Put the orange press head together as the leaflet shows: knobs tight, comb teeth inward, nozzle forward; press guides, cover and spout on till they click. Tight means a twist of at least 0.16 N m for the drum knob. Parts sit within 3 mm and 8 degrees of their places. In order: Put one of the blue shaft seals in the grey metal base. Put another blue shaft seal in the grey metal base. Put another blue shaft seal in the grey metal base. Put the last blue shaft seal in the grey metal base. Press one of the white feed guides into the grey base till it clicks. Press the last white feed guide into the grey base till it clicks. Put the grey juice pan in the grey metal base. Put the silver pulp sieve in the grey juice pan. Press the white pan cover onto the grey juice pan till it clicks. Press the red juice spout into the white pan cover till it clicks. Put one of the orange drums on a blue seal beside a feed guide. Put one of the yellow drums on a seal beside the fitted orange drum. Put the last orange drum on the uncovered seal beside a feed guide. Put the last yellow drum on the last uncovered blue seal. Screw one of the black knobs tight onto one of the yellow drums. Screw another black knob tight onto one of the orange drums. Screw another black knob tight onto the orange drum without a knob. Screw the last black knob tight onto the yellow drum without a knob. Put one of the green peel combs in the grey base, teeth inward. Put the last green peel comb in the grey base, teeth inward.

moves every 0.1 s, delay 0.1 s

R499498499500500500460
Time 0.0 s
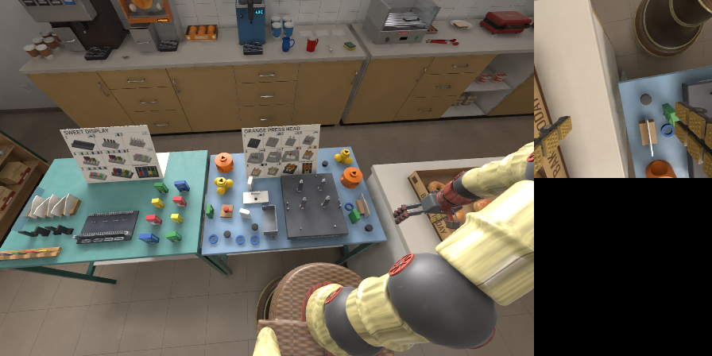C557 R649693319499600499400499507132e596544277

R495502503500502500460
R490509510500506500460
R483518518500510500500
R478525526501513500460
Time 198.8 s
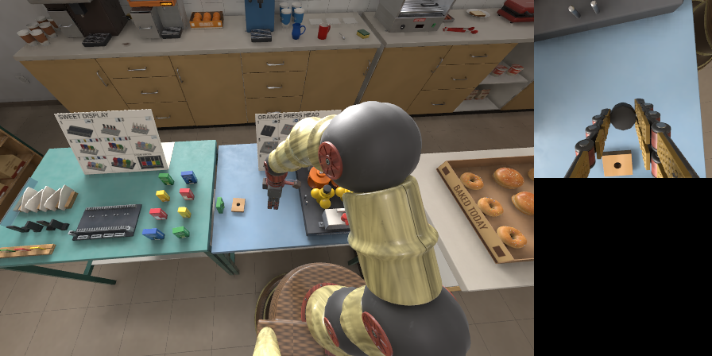C557 R513698345498600499495499400034e535544287

R540483524501475499500
R540483524500475499500
R540484524500475499500
R539483524501474499500
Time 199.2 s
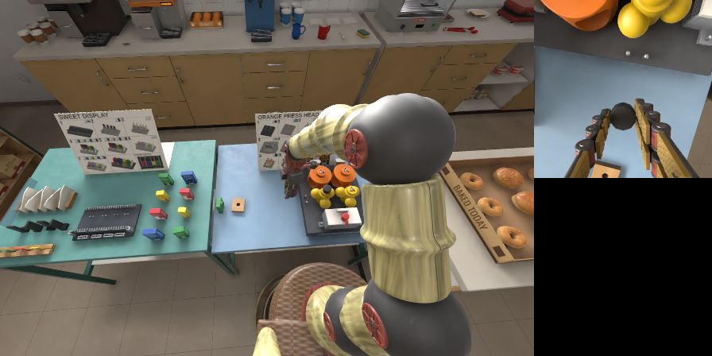C557 R530692355499600499531499405034e543542288

R540483523501474499500
R540483523501475499500
R540484524501475499500
R540484523500475499500
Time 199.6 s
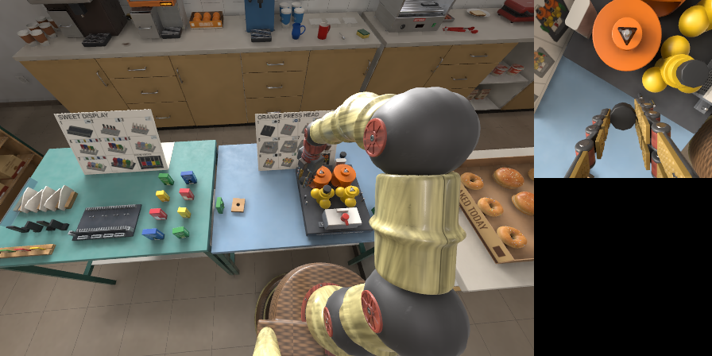C557 R546685365499600500564500423034e550542290

R540486523500475499500
R538490522501476499500
R529499517501482499500
R519505511501488499500
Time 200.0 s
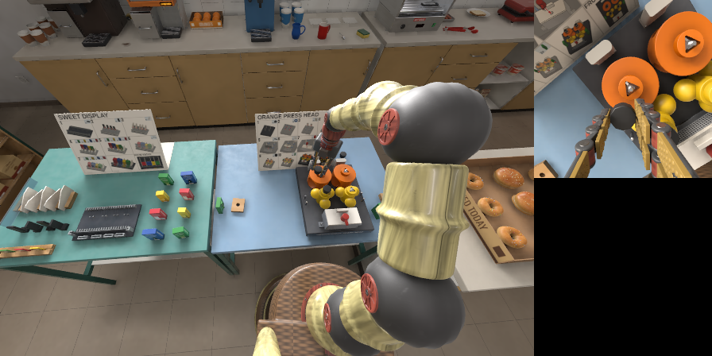C557 R562680375499600499587500451034e556544294

R509505504500494499500
hold
hold
R500498499501500500500
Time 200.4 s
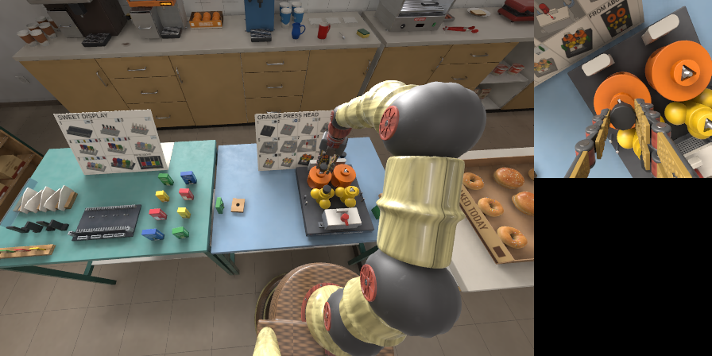C557 R567682378500600499592500461034e558546297

hold
hold
R500503499
R500506499499500500500
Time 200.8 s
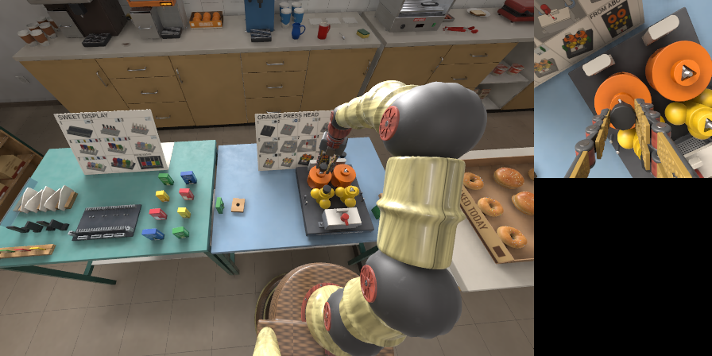C557 R567682378500600500592500461034e558545297

R500508499
R501506500
R501505499
R501504498
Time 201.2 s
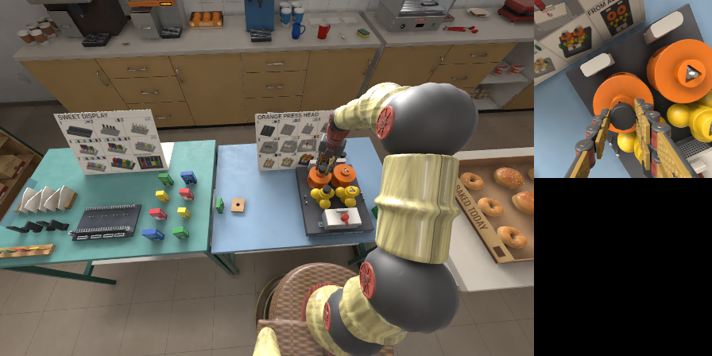C557 R567685378500600499592499461034e558547299

R500503499
hold
hold
R501502499500523500500
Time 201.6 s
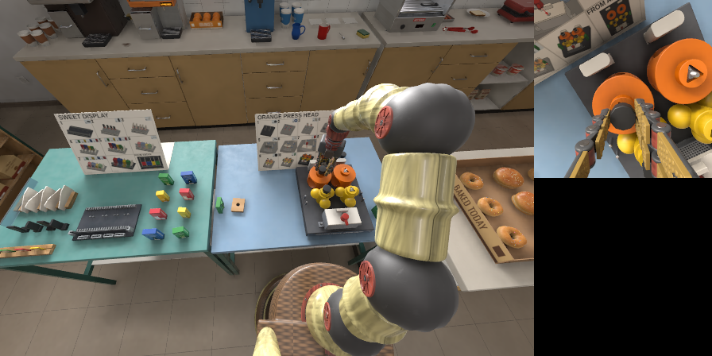C557 R567686379500600499592499461034e558548301

R501502499500546501500
R501502499500555501500
R501502499500556501500
R501502499501556501500
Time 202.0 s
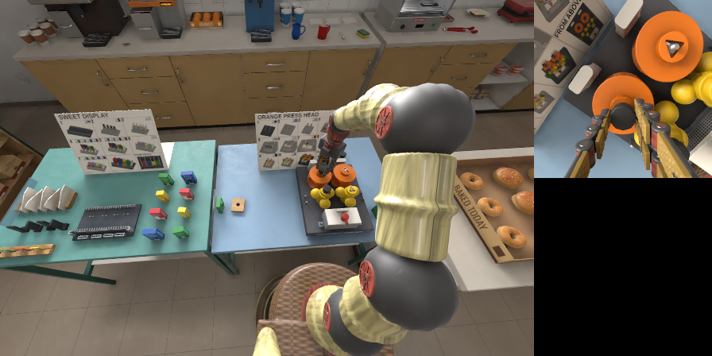C557 R567686379500600499561499420034e558548301

R501502499501556501500
R501502499501557501500
R501502498501557501500
R501502498501556501500
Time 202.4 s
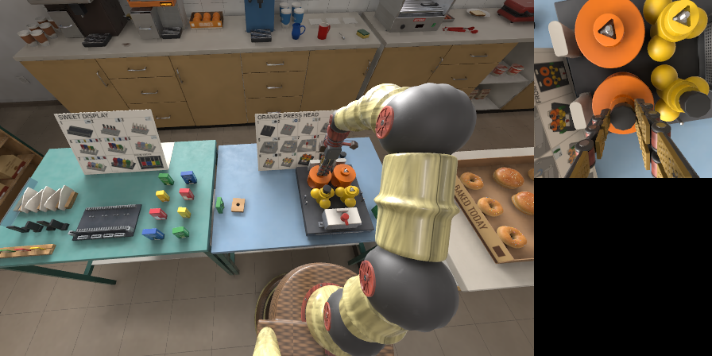C557 R567686379499600499483499401034e558548301

R501502498501556500500
R501502498500556500500
R500502498500556500500
R500502498501557500500
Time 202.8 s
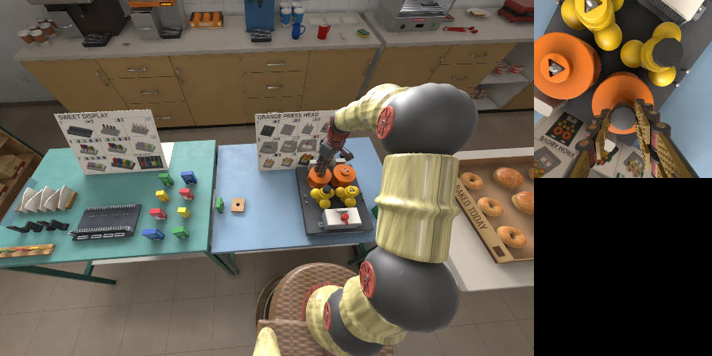C557 R567686379499600500416500445034e558547300

R500502498501557501500
R500502498500556501500
R500502498500556501500
R500502498500556501500
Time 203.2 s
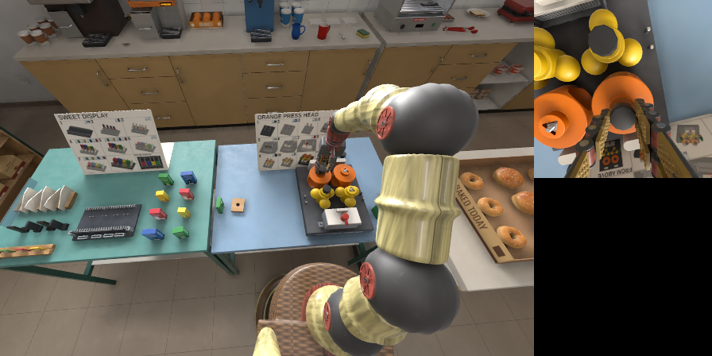C557 R567686379500600501403500524034e558547300

R500502498500556501500
R500502498500556501500
R500502498501557501500
R500501498501557501500
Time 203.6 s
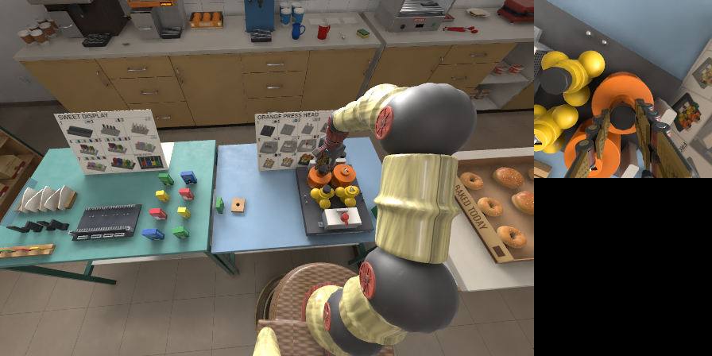C557 R567686379501600500451500587034e558547300

R500501499501556501500
R500501499501556501500
R500501499501556501500
R500501499501556501500
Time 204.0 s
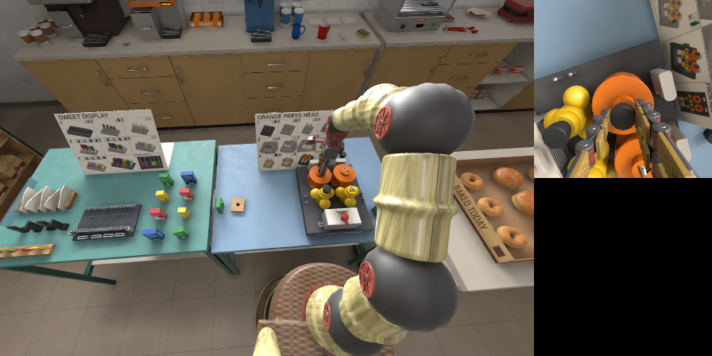C557 R567686379502600499531500595034e558548300

R500501499501556500500
R500501499501557500500
R500501499501553500515
R500501499501534500511
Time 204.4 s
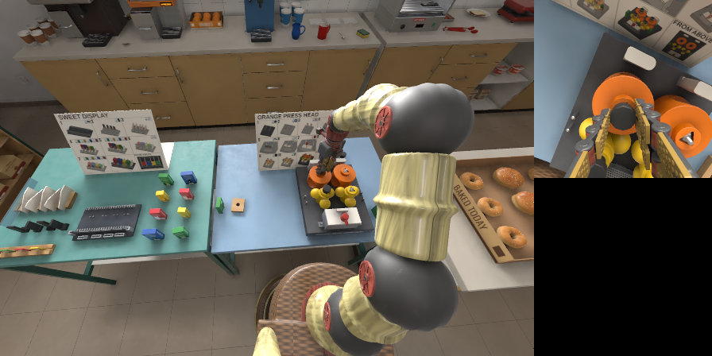C557 R567687379501600499591500542034e558548301

hold
hold
hold
R500499499500500500500
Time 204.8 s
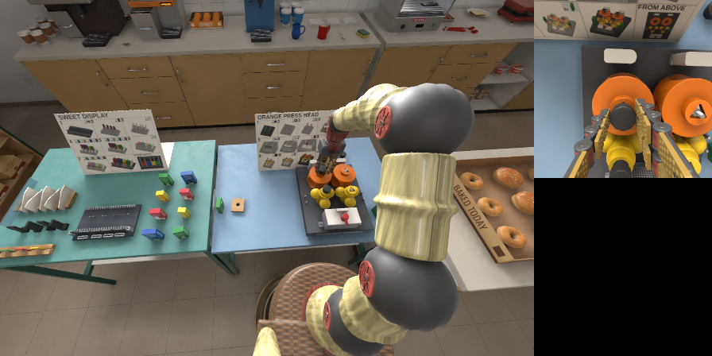C557 R567687379501600499599500513038e558548301

R501498498500496500500
R501498498500476500500
R501498498500454500500
R500498499500444500500
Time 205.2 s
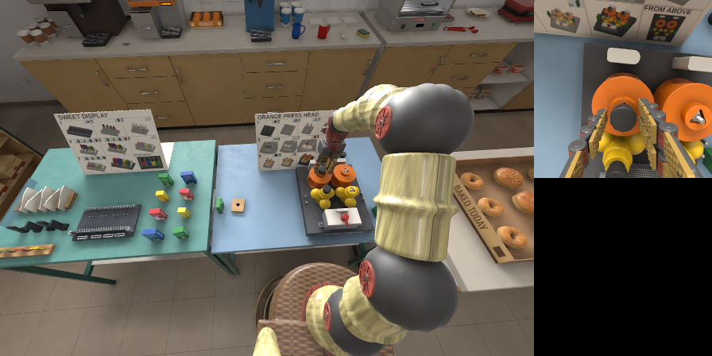C557 R567687378501600499596500527045e558548300

R500499499500442500500
R501499499500441500500
R501499499500441500500
R501498499501441500500
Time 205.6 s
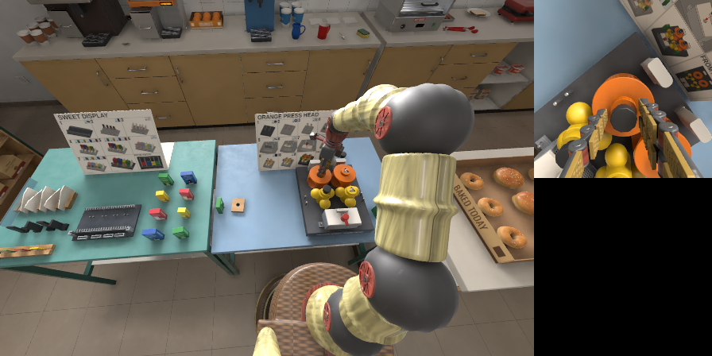C557 R567687378501600499543500590045e558548300

R501498499501441500500
R501498499500441499500
R501499499500441499500
R500499499500441500500
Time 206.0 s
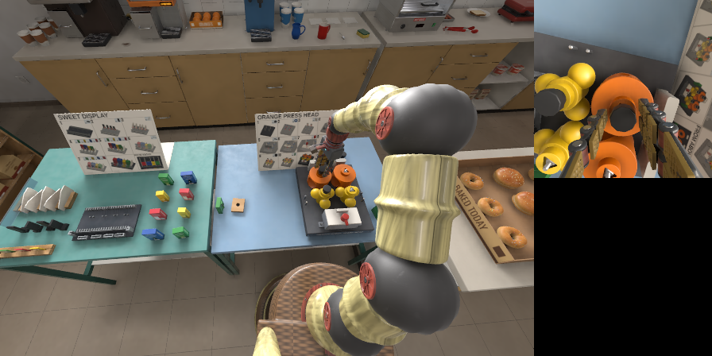C557 R567687378501600501459500591045e558547299

R501498499500442500500
R501498499500442500500
R501498499500441500500
R501499499500441499500
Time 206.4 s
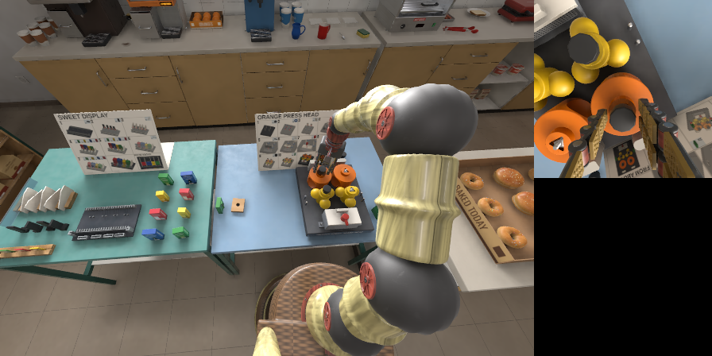C557 R567687378500600501404499528045e558547299

R501499499501441499500
R500499499500441500500
R500498499500441500500
R501498499500441500500
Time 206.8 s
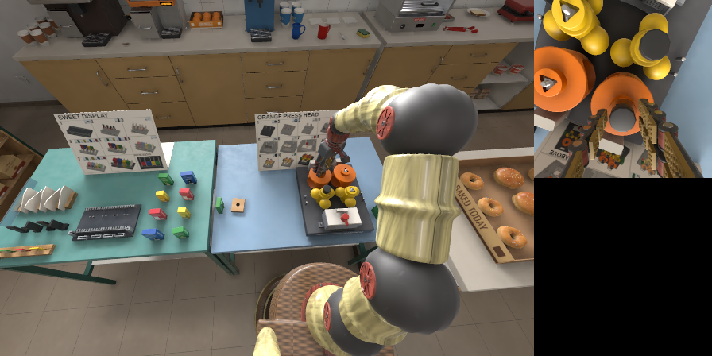C557 R567687378499600500417499444045e558548300

R501498498500441499500
R501499499501442499500
R500499499500445500480
R501499498500464500500
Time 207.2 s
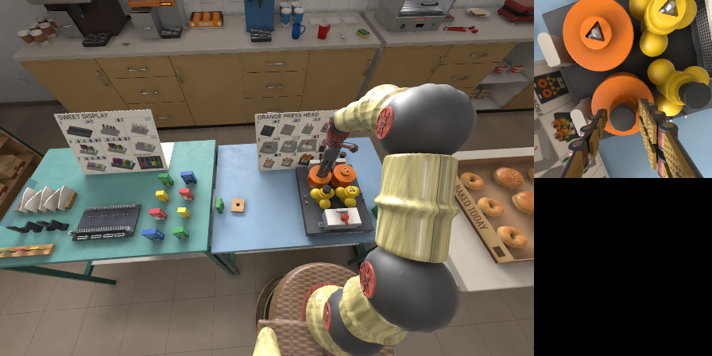C557 R567687378499600500489500401045e558548300

R501498499500485500500
hold
hold
hold
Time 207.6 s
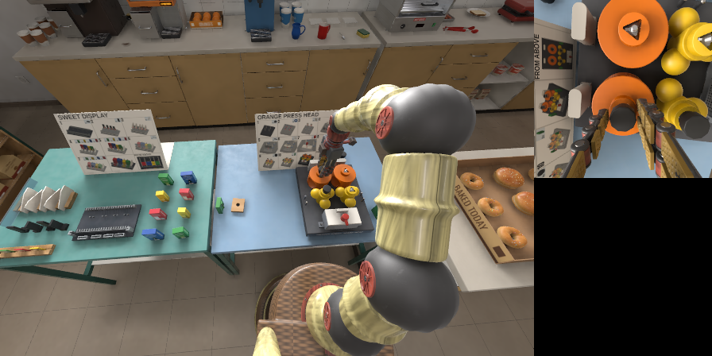C557 R567687378499600499522499403038e558548300

hold
hold
hold
R500499499500524500500
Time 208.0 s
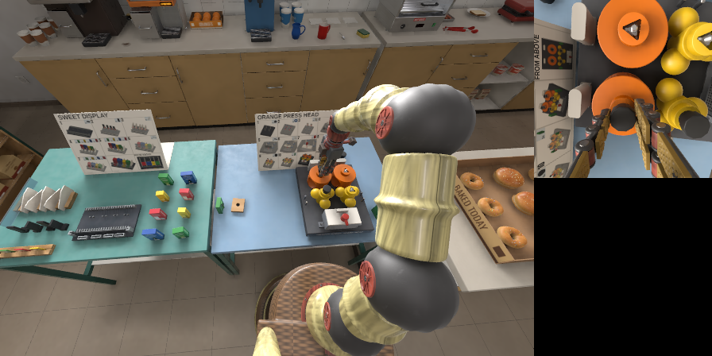C557 R567687378499600499522499402034e558548300

R500499499500548500500
R500499499500558501500
R500499499500559501500
R500499498500559501500
